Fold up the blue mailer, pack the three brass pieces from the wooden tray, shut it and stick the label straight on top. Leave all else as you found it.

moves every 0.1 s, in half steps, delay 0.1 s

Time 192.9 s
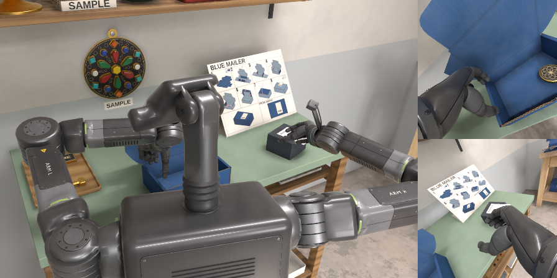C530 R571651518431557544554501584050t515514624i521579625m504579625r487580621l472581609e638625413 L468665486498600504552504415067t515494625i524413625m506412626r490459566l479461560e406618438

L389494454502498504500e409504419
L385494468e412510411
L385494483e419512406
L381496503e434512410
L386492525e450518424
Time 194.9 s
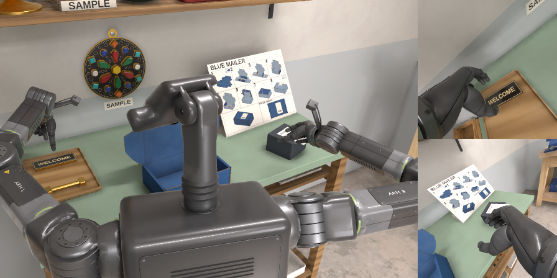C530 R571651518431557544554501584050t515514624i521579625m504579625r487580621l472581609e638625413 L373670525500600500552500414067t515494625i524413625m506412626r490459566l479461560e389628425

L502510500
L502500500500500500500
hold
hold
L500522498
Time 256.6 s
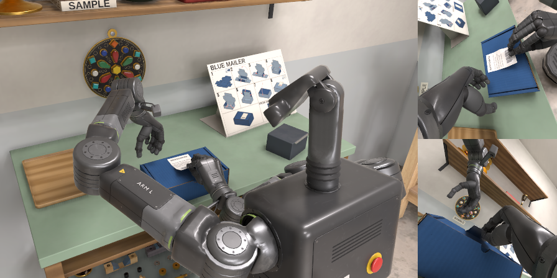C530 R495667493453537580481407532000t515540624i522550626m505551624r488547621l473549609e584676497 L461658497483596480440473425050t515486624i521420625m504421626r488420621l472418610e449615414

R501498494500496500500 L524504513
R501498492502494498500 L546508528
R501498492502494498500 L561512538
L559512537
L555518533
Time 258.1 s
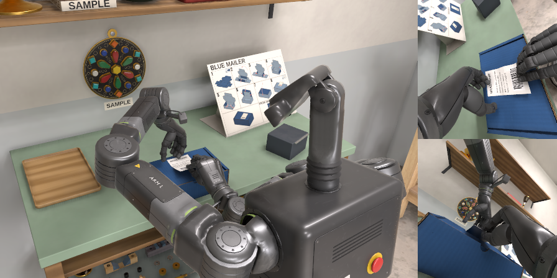C530 R495667491450537578479407531000t516539625i522550626m505550624r488547621l473549609e585676497 L478668509483597480440474424049t515486624i521422625m504422625r488420621l472418610e457619425

Rm500501500r500501500l500501500
Rt500499500i500502501m500502500r500502500l500502500
Rt500499500i500504501m500503500r500503500l500503500 Li500496501m500499500
Rt500498499i500505501m500504500r500504500l500504500
Rt500492499i500511499m500509500r500512501l500511500 Li500495501
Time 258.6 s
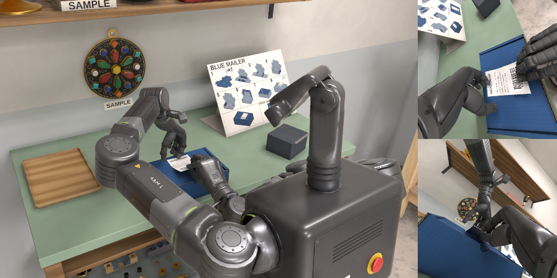C530 R495667491450537578479407531001t516536625i521550626m505553624r488550620l473552609e585676497 L478668509484597480440474424049t515486624i521423626m505420625r488420621l472418610e457619425

Rt499485499i500519500m500515501r500516501l499516500
Rt499483499i500517500m499514502l500512500 Li499494500m500501500
Rt498487499i500510500m499508501r499510500l500509500
Rt498490499l500506500 Li499493500
R503500496
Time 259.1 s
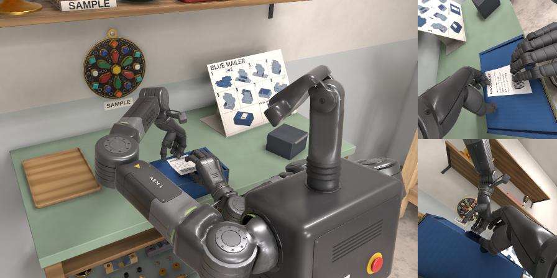C530 R495666492450537579479407530031t516523623i521569626m504569625r487568621l472570610e585675498 L478668508484597480440474424049t515486624i521423625m504421625r488420621l472418610e457619425

Li500493500
R503502496t497491500r500501500 Li500492500
R503502496t497491501
hold
R504500498 L500506498m499500500
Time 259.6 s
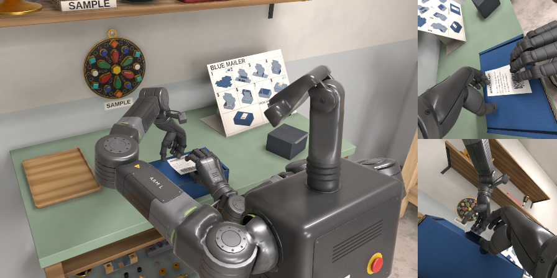C530 R495666492450537579479407531032t515521623i521569625m504569625r487570621l472572609e585675498 L478668508483597480440474424050t515486624i521422625m504421625r488420621l472418610e457619425

R504498498 Li499492501
R504498498t498493501
R504496498t498495501e503508496
R505496495t498497501e505516491
R509496489e507522489 Li500491500
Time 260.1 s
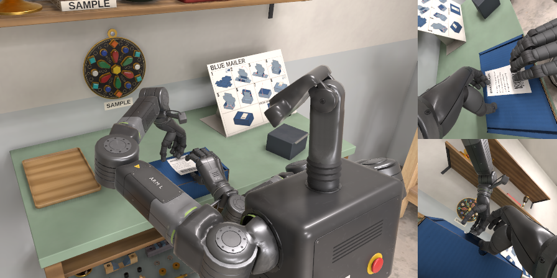C530 R495665491451537579479407531037t514517625i521569625m504569625r487570621l472572609e585677497 L478668508484597480440474424050t515486624i521422626m504421625r488420621l472418610e457619425

R514496480t499500500e506526483
R518496469t500501500e507536475
R523502463498500500500t501504500e510546466
R529512458496502501500t502507500e511554458
R529526458496504501500e517560447 Li500490500
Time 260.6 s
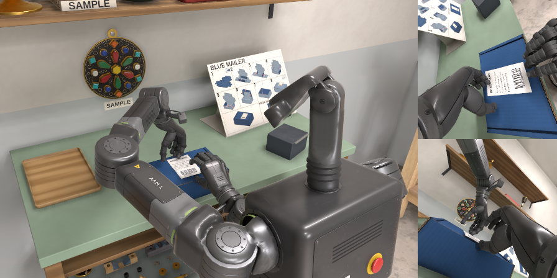C530 R499666485451538578479408532035t513519625i521569625m504569625r487570621l472572609e587684492 L478668508484597480440474424050t515486624i521421625m504421625r488420621l472418610e457619425

R526540464496506499500e523562443
R517554476
R507564491498502500500
R499558506 L505506493
R496538513 L512506482
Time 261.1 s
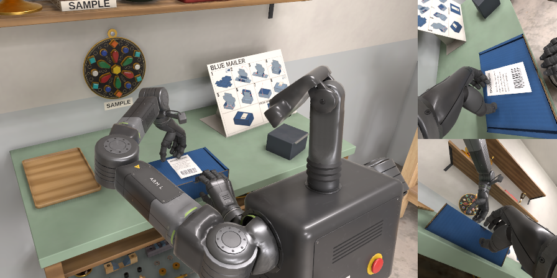C530 R503679479453540579479409535030t515524625i521569625m504569625r487570621l472572609e593697481 L478668508483597480440474424050t515486624i521421625m504421625r488420621l472418610e457619425

R495518511 L518506471
L523508463
R501502504 L525508458i502495501
L523508459i502497501
Ri500502500 L523508459i502500501
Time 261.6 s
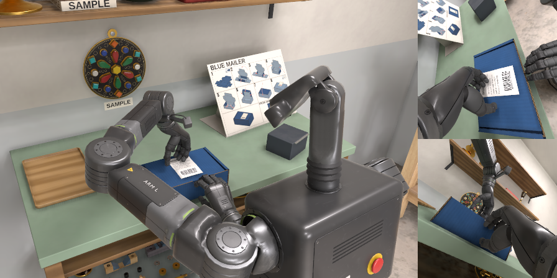C530 R503682480453540578480408534029t515524625i521568625m504569625r487570621l472572609e594697481 L482668502483597481440475424053t515486624i520414625m504421625r488420621l472418610e453618421

L525510458i502502501e487492479
L525510456i503503500
L525510456i503504500
Ri500503501 L523506459i502503500
L523504459i501502500
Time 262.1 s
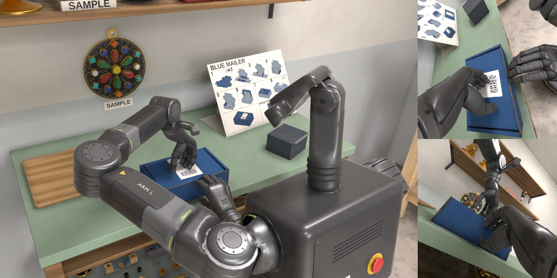C530 R503682480453540578480408534029t515524625i521568625m504569625r487570621l472572609e594697481 L488669492483597481440475424051t515486624i522419626m504421625r488420621l472418610e449616414

L518504467i500501500
Ri499503501 Li500501500
L503502494
hold
R501500504i500504501
R502498500500500500500
Li499500500
hold
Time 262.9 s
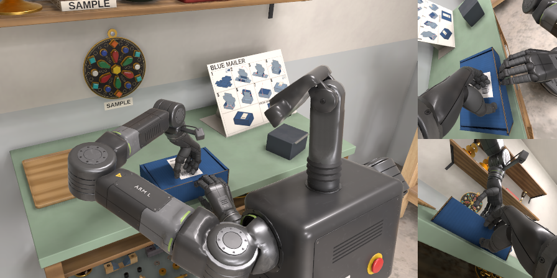C530 R503682480452540578479408534030t515524625i521569626m504569625r487570621l472572609e594697481 L490669488483597480440474424050t515486624i522421625m504421625r488420621l472418610e447616411

hold
R502498500
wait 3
L500498498i500499500m500499500r500499500l500499500
Rt500495499i500509500m500506500r500505500l500506500 L493478495t500505500i500494500m500495500r500495500l500495500
R502496498t500489500i500516500m500512501r500511500l500511500 L484456488500498500500i500493500
R510490487500502500500t500486500i500522499m500514500r500514500l500513500 L464442474506494497500i500495500
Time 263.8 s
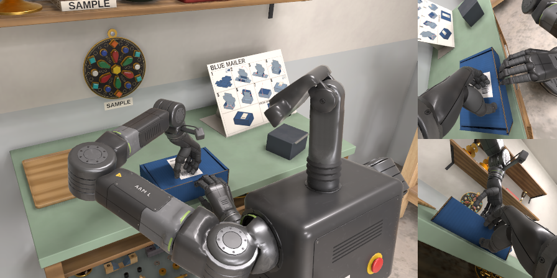C530 R503682480453540578479408534032t515523624i521570625m504570625r487571621l472573610e594697481 L490668487483596480440473425053t515487624i521419625m504419625r488419621l472416610e447616411

R523482477500504498500i500521499 L446448459513488494500i500499500
R546474482501516496500i500508499e508524469 L428458443519484490500i500501500e456504393
R566470497503530494500i500496500e519538447 L417466434523482487500e458516376
R581470516505542491500i500493501e527548428 L413470433525480487500e465524371
R584470525507546491500i500495501e528546420 L415472434525480487500e475530372
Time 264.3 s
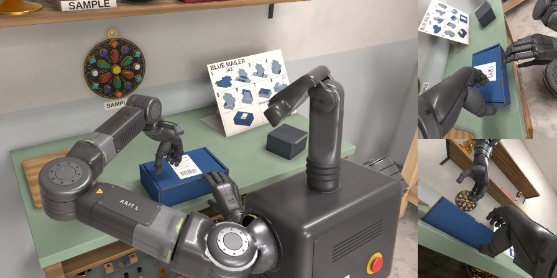C530 R513677478465541584481409536062t515509624i521588625m504584625r487585621l472587610e597704471 L474656475492599492448489415060t515491624i521415625m503416625r488416621l472413610e438617384

R585470531507548491500i500497500e525538426 L415474434523480487500e486532377
R585470531507548491500e520528435 L415474434523480487500e497532381
R585470533507548489500e512516456 L413474433525480487500e505532384
R583472532507546489500e510512464 L419474438523480487500
R568474526505538493500e506510469 L444482457515486490500
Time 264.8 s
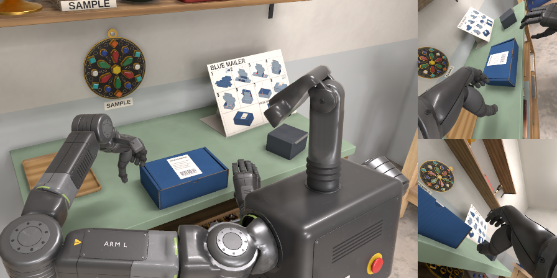C530 R535669486505537593488408538060t515509624i521584625m504584625r487585621l472587610e602710457 L452650459503599513464514408060t515491624i521415625m503416625r488416621l472413610e437624355

R553482519503528496500e505508475 L471490478507492495500
R530490512504516498500 L493496493
hold
hold
R500498498500500500500
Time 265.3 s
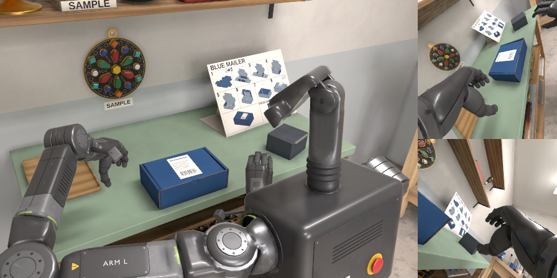C530 R545666490522534591491407537060t515509624i521584625m504584625r487585621l472586610e603711454 L446648455506598519469520407060t515491624i521415625m503416625r488416621l472413610e438626350

hold
R502498500
hold
hold
hold
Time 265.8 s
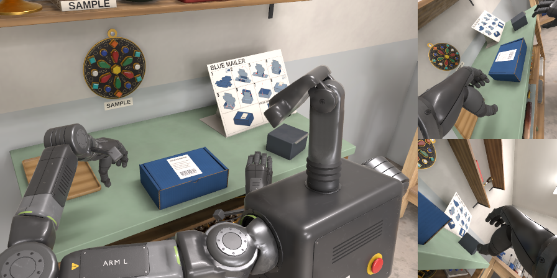C530 R545666490522534591491407537060t515509624i521584625m504584625r487585621l472586610e603711454 L446648455506598519469520407060t515491624i521415625m503416625r488416621l472413610e438626350

hold
hold
hold
hold
hold
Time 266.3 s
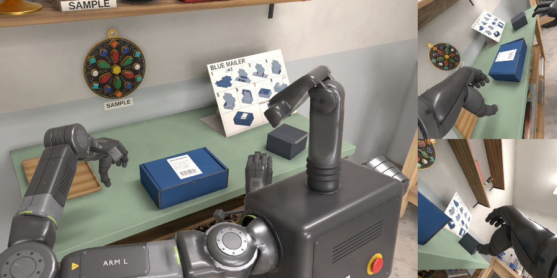C530 R545666490522534591491407537060t515509624i521584625m504584625r487585621l472586610e603711454 L446648455506598519469520407060t515491624i521415625m503416625r488416621l472413610e438626350

done
